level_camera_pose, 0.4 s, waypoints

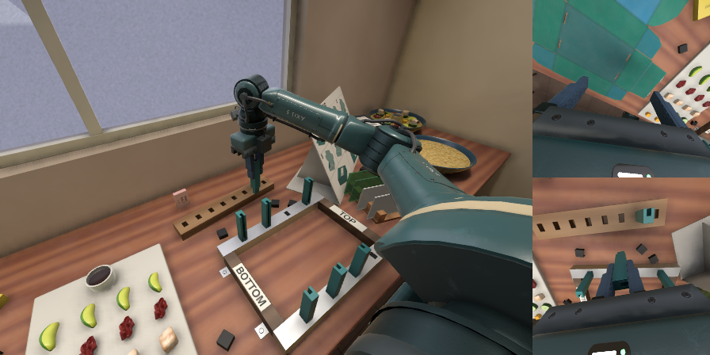R -30 341 491, 1 100 0, 66 0 75, 20. L -521 274 -88, 0 100 0, 58 0 81, 110. Base. Camera 490, 0 59 81, 100 0 0
R493585373501600500566500575020 L370568228500600500558500581110 B500500500

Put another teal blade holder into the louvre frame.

R498584370501600500592499538000
